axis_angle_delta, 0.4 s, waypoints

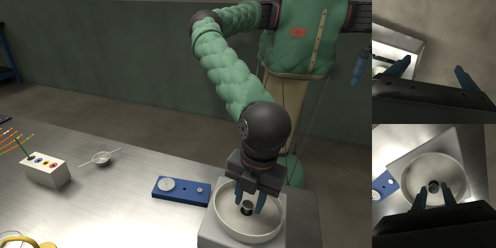R 1052 -226 95, 0 0 -100, 33 95 0, 36. L 772 68 299, 0 0 -100, 0 100 0, 110. Camera 1417 -276 524, -82 -21 -53, -25 97 -1

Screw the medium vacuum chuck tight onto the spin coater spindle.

right position: 0.1 -0.1 0.0; rotation: 0.00 0.00 1.00 30.7; gripper: 2.9
left position: 0.0 0.0 -0.1
